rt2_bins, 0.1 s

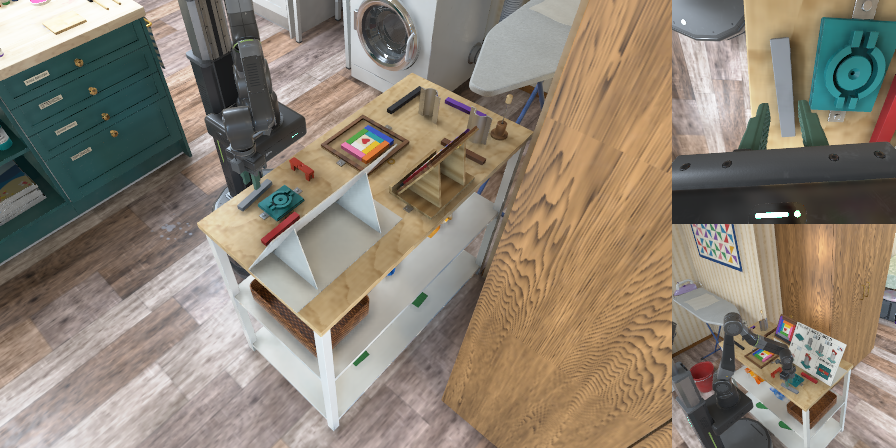R 368 -288 903, 0 0 -100, 99 12 0, 31. Base. Camera 1271 -834 1949, -45 44 -78, 73 68 -4

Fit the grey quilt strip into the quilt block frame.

0 128 128 125 128 128 128 184 128 128 128
